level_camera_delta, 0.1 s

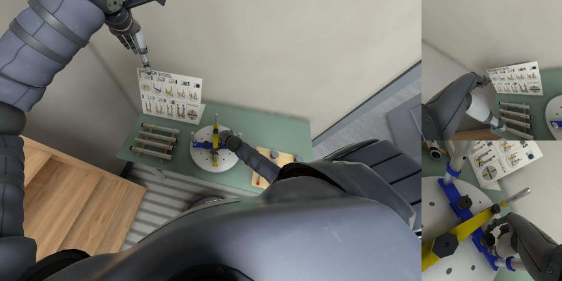R 86 747 381, 16 98 7, -35 -1 94, 10, tips 3 29 125, 29 63 126, 7 45 70, -10 42 62, -21 41 56. L -211 280 447, 0 100 0, 34 0 -94, 96, tips 15 12 123, 21 -106 124, 4 -106 125, -13 -107 122, -28 -104 102. Base. Head -20 62. Camera 819, 0 88 47, 100 0 0

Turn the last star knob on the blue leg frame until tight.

R499500499500500500490t513515496i491483493m500500499r500500500l500500500 L500500500 B500500500 E501500
